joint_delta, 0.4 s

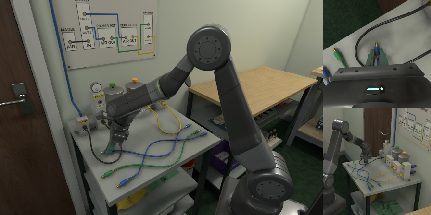R joints -10 39 83 21 38 -46, 634 84 855, 32 28 -91, 65 -76 0, 13. Torso joints 367. Camera 178 518 1398, 39 -78 -48, -88 -46 4

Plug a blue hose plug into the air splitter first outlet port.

R490467497436511643487
